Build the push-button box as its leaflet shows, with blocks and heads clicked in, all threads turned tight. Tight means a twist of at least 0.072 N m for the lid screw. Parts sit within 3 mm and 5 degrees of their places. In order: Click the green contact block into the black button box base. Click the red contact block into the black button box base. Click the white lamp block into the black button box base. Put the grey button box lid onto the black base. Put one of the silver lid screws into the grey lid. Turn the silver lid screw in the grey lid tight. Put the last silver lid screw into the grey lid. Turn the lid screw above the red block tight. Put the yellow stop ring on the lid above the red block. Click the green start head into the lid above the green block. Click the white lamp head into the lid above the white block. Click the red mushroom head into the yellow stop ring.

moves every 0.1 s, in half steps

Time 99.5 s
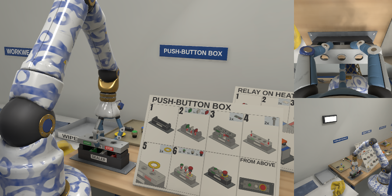C514 R463597486496600493555496416063t500464645i529512645m455523647e454478433

R502508498
R502512500
R500512500
R500510500
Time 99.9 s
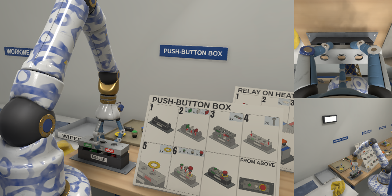C514 R464599486496600493555496417063t500464645i529512645m455523647e454479434

R500510498
R500510500
R500510500i488501497
R500510500
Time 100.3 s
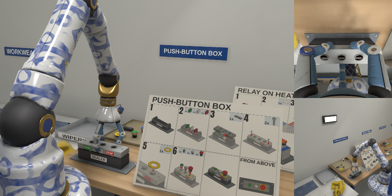C514 R464601485496600493555496417063t500464645i529513645m455523647e455480436

R500508500
R500504500
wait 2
Rt500505499i490501497m518489497
Rt500495503i500504502m511494501
Rt500478505i515512505m498503503
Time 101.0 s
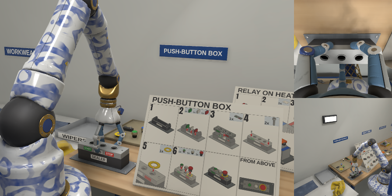C514 R464602485496600493555496417064t500463646i529513645m454523647e455480436

Rt500463503i532522504m483513502
R500504500t500464499i534523501m478516499
Rt500476497i526516498
Rt500489497i516510496m488508497
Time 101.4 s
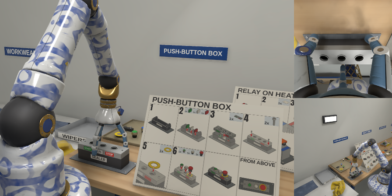C514 R464603485496600493555496417134t500423648i563536649m435537648e455480436

Rt500495499
Rt500498499
hold
R500490500t500508500i497498500m503498500
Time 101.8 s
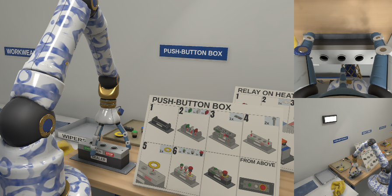C514 R464603485496600493555496417142t500418647i571541646m429541647e455480436

R500464500t500513500i492495500m508495500
R500438504502498498500t500512500i490494500m510494500
R505418513509492493500t500508500i490494500m509494500
R509420525517488488500t500505500i490494500m509494500
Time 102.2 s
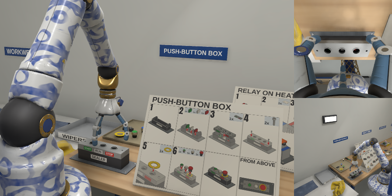C514 R464592487499600496557497418122t500432647i560535647m440535647e452475430

R514442533523484485500t500504500i490494500m510495500
R514466539524482483500t500504500i490494500m510495500
R515480543526480483500t500506500i490494500m510495500
R514482541528480483500t500507500i490494500m510494500
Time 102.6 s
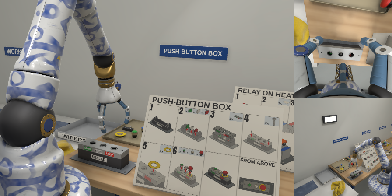C514 R467583495509599513567504426100t500438647i548528647m451529647e449471424

R516482540528482483500t500508500i490494500m510494500
R516480540528482483500t500508500i490494496m510494497
R514482541528480483500t500508499i490494491m510494492
R516482540528480481500t500508500i489494488m510494489
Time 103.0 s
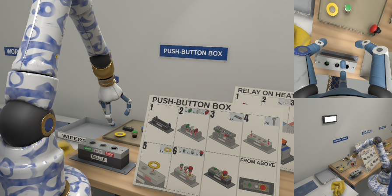C514 R471579504517592535578509438074t500448647i535520643m464521644e447470421

R516482540528480481500t500509499i490494490m510494489
R514482541528482483500t500511494i490495494m510494493
R516484538528482483500t500512489i491495497m509495496
R516486540528480483500t500512488i491495499m508495499
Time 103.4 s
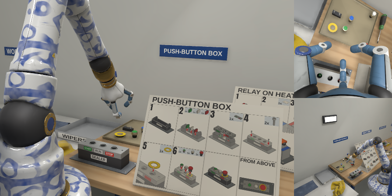C514 R474575513522581555587510451046t500461641i523513633m476514633e443470421

R514486541528480483500t500511492i491495500m510494500
R516484538526482483500t500509496i496497500m504497500e453512531
R513484531523486485500t500507499i496497500m505497500
R511488523517490490500t500505499
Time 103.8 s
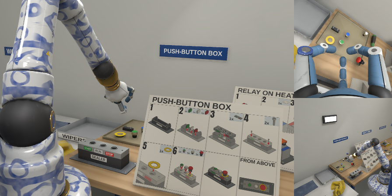C514 R477571522522567571593507464027t500474633i516509633m484509633e436472427

R507494511510494495500t500504500i498499500
R502498504504498498500t500507500
hold
Rt500505500
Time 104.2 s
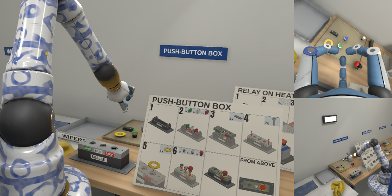C514 R478570523522563575594506467019t500481633i514508633m486508633e435473428

Rt500501499i497499498m503498498 B501500501
Rt500502500i499500500m500500499 B508502503
B518504506
Ri501501501m499501501 B528507510
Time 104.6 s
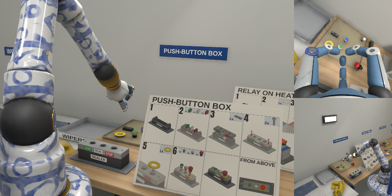C514 R477570527521563575594506468016t500483633i513508632m487507632e435473432

Ri501500500 B533508512
B534508512
B529507511
B521505508
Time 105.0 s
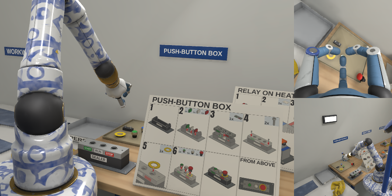C514 R473571543519563575595506471016t500484633i514508633m486508633e434473445

B510503504
hold
hold
hold
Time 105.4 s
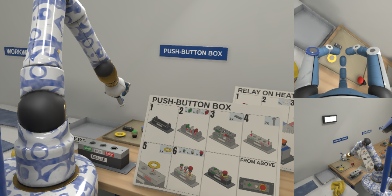C514 R472570545518563576596506471016t500484633i514508632m486508633e433473448

hold
hold
hold
R502508506492494500500
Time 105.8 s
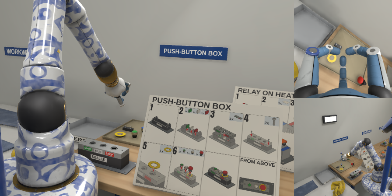C514 R472571545518563575596506472016t500484633i514508632m486508633e433473448

R507514512484490499500
R509512512484490499500
R507508510486492499500
R502510506488492501500
